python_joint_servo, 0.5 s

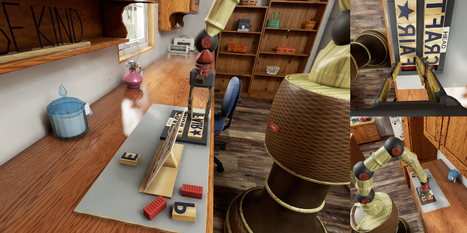R joints 8 21 34 104 1 21 96, 505 -61 49, 0 0 -100, 97 -24 0, 49. Torso joints 228. Camera 656 652 396, -7 -89 -45, -100 6 4
arm.servo_j([0.131, 0.358, 0.598, 1.811, 0.010, 0.371, 1.670])
arm.gripper.move(0.049)
torso.move(0.228)

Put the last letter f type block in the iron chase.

arm.servo_j([0.129, 0.359, 0.602, 1.814, 0.001, 0.362, 1.681])
arm.gripper.move(0.059)
